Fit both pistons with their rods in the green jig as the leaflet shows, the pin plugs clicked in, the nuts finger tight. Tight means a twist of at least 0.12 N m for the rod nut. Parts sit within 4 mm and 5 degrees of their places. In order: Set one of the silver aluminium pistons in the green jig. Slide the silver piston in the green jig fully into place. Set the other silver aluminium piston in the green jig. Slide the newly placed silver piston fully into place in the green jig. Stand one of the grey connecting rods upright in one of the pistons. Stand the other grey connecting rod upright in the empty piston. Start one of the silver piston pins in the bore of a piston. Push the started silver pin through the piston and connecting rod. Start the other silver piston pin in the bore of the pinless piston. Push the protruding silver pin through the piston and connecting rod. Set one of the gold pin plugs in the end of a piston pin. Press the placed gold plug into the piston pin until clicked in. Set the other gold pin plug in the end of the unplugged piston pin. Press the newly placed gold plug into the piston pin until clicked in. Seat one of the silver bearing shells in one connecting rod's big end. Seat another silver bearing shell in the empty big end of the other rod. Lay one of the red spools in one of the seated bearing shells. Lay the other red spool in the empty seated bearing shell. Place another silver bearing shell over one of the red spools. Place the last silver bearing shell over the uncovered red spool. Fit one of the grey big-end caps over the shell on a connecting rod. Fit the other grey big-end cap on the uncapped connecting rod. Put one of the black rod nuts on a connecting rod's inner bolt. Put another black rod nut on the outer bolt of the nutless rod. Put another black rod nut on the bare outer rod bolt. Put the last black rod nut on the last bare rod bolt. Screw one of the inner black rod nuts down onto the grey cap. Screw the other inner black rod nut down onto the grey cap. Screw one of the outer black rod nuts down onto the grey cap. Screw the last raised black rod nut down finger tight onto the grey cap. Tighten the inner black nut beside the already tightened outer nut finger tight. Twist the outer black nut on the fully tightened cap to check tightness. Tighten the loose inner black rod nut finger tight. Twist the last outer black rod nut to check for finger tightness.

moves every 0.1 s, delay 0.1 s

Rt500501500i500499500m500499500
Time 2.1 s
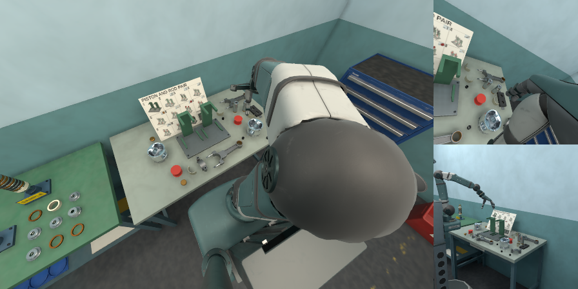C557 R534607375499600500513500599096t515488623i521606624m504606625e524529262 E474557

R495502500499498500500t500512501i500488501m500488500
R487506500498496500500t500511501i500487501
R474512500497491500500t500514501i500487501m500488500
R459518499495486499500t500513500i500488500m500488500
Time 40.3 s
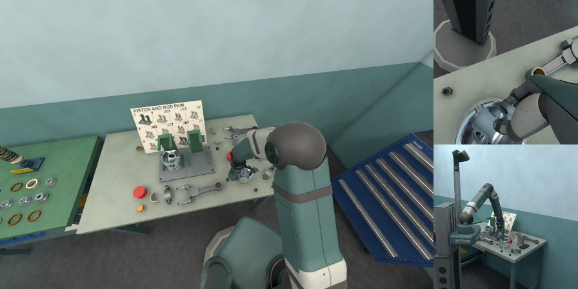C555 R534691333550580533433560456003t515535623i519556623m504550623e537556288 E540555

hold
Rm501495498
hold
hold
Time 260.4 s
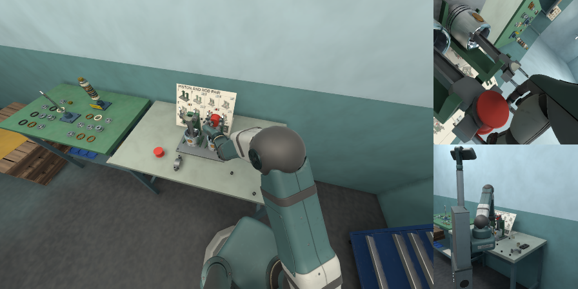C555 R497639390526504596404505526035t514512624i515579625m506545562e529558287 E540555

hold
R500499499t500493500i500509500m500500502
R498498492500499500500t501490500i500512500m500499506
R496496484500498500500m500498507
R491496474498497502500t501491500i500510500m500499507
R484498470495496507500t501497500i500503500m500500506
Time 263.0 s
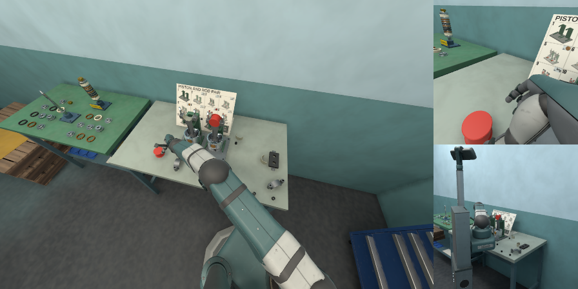C555 R418686379441581499497500600052t515501624i515592625m506543574e500599293 E540555

hold
R495503499
R489508499500499500500
R482514498500498500500
R479517499500497500500
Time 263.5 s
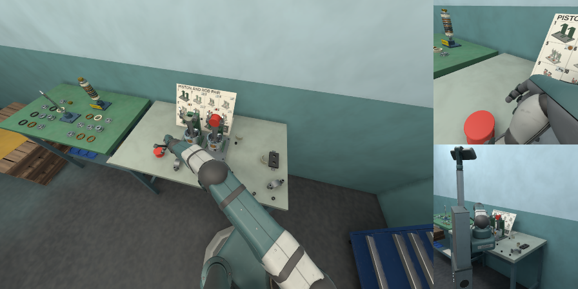C555 R415688378441581498496500600052t515501624i515592625m506543574e498605292 E540555

R481520498
R485520499500498500500
R492518499
R497516500
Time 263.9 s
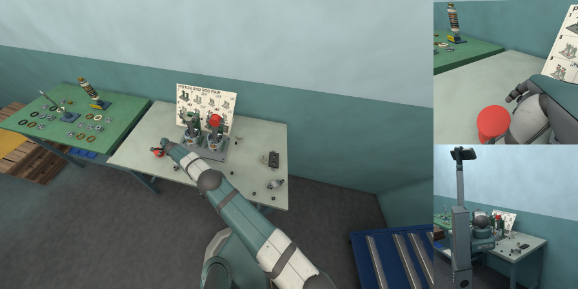C555 R408696378442581496493500600052t515501624i515592625m506543574e496621291 E540555

R500509500
hold
hold
Rt500506500i500495500
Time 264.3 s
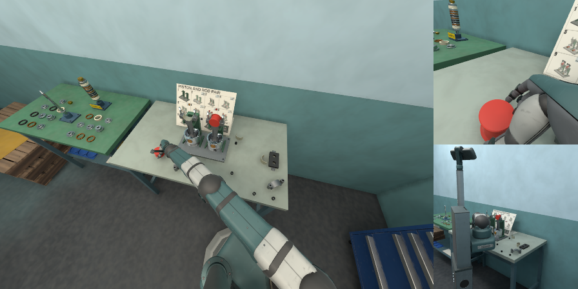C555 R407700378442581496493500600052t515501624i515592625m506543574e497624291 E540555

hold
Rt500506500i500495500
Rt500506500i500495500
Rt500505500i500495500
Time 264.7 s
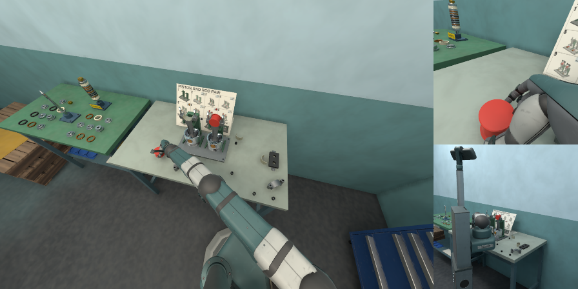C555 R407700378442581496493500600044t515507624i515587625m506543574e497624291 E540555

Rt500505500i500495500
Rt500504500i500495500
Rt500504500i500495500
Rt500503500i500495500
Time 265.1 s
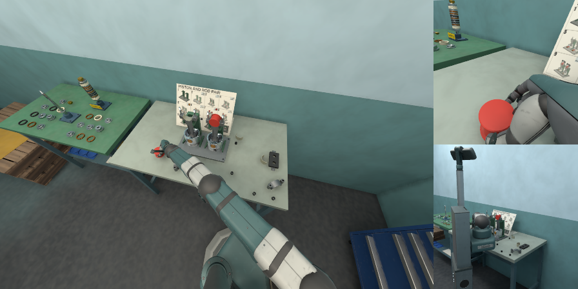C555 R407700378442581496493500600035t515512624i515581625m506543574e497624291 E540555

Rt500504500i500495500
Rt501500500i500499500
Rt501505500i501495500m500500499
Rt501510499i501491499m500500497
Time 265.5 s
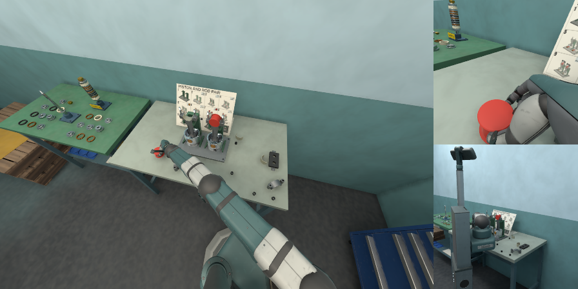C555 R407700378442581496493500600032t515514624i515578625m506543574e497624291 E540555

Rt500513498i501488498
Rt500511499m500500497
Rt500514498i501486498m500500497
Rm500500497
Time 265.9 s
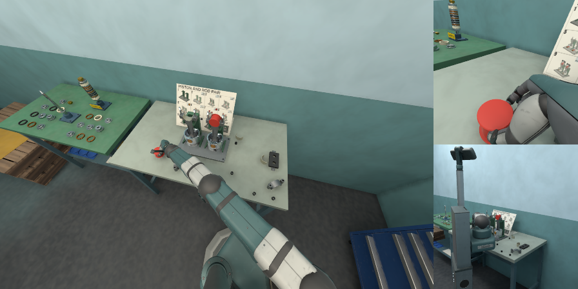C555 R407700378442581496493500600028t515517624i515575625m506543570e497624291 E540555

Rm500500497
Rm500500497
R500499500
R500492500m500500497
R501482500501500500500
R503468500503498498500
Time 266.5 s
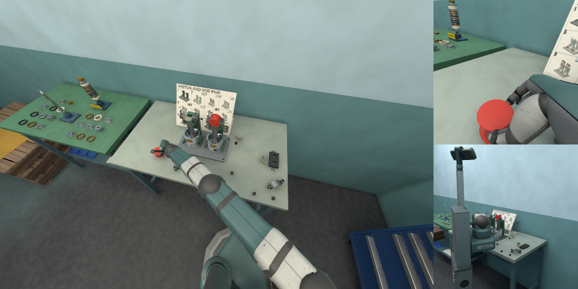C555 R407698378442581496493500600028t515517624i515575625m506544565e496619291 E540555

R508458500506495495500t501514498m500501498
R518451501513488489500
R528449501520482483500
R533449501524478478500
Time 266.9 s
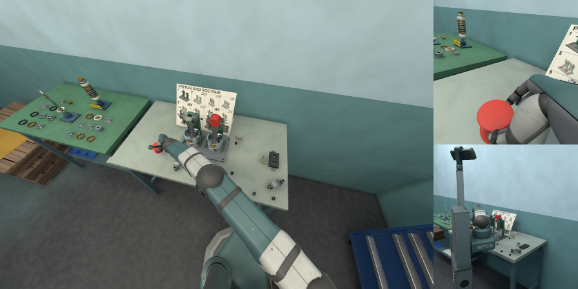C555 R413681378450587501481488597028t515517624i515575625m506544563e499596291 E540555

R535450501526477476500
R535452501527477475500
R535452501527477474500
R536452501527478473500
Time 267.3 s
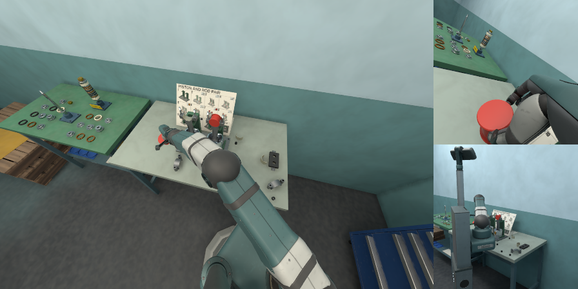C555 R428661380477594524445467577028t515517624i515575625m506544563e507574287 E540555

R537453502527479473500
R537454505527480472500
R537457508527482472500
R537464516526484472500
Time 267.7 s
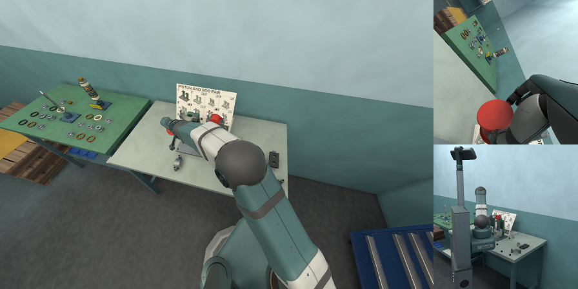C555 R443642382501583556415471543028t515517624i515575625m506544563e515558281 E540555

R535473523524487474500
R527486528517492480500
R519497529510496486500
R512504526504499491500
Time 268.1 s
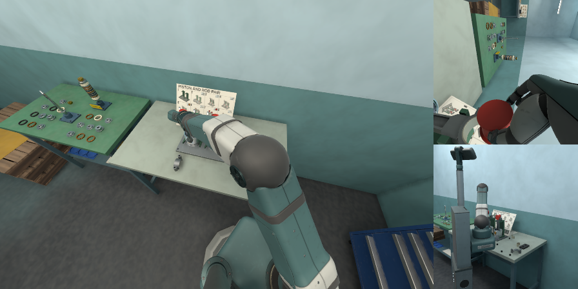C555 R456632392513561578403491523028t515517624i515575625m506544563e519557282 E540555

R507506521501500495500
R504504512
hold
hold
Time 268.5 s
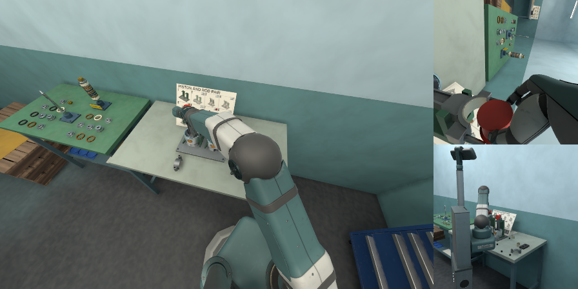C555 R459634399517558580403497522028t515517624i515575625m506544563e519561285 E540555

hold
R499501501498500498500
R498502502496499496500
R498502502494499496500
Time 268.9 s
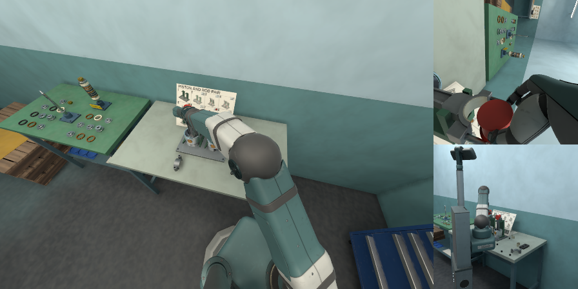C555 R459634400517559579402499522028t515517624i515575625m506544563e519562286 E540555

R498502501494500496500
hold
hold
hold
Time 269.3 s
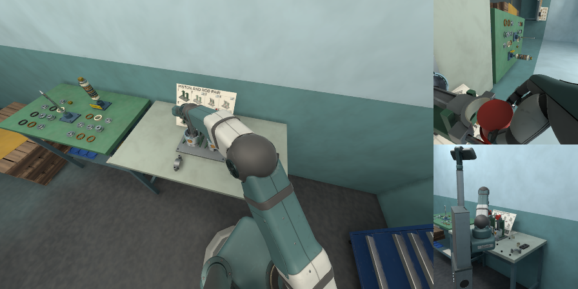C555 R458635400520563575402505522028t515517624i515575625m506544563e518563287 E540555

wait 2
R501504500
R501509500500500499500
R501512500
R500511500
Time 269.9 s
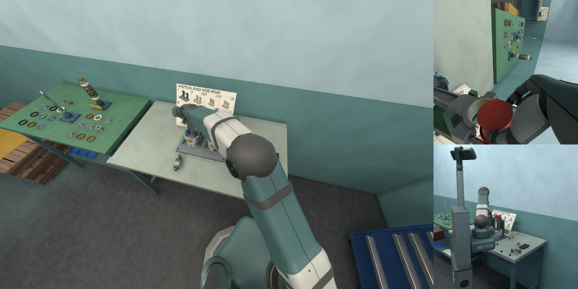C555 R458637400520563575402505521028t515517624i515575625m506544563e518564288 E540555

R500510499500500500500
R500509499
R500506500
hold
